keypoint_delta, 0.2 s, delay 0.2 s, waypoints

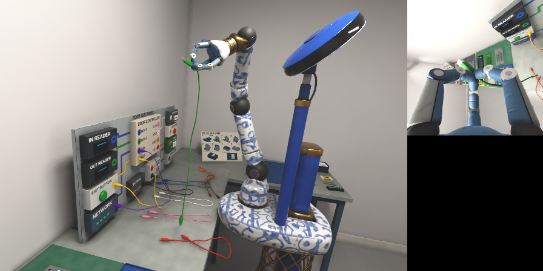R -42 -52 778, -76 51 -40, 46 86 22, 0, tips 0 -8 130, 8 1 134, -8 2 134. Base. Camera 663, 2 24 97, 100 -8 0

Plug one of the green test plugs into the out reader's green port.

R500499499495492499506512505t500511491i475489476m525489476 B500500500
